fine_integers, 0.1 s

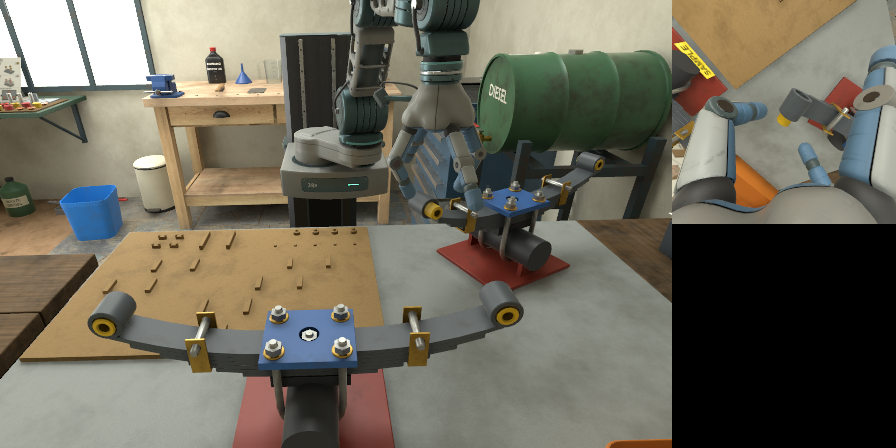R 600 202 229, 6 3 -100, -20 98 2, 67, tips 0 -43 157, 124 0 138, 0 43 157, -124 0 138. Base. Camera 1216 36 487, -89 1 -46, 2 100 -2
59962,20237,22864,-3111,30622,349,6658,0,-4265,15734,12405,0,13806,0,4292,15734,-12381,0,13806,0,0,0

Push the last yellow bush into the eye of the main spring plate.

60286,20510,22582,-5857,30671,99,6676,0,-4270,15694,12399,0,13811,0,4262,15727,-12335,0,13858,-1,0,0
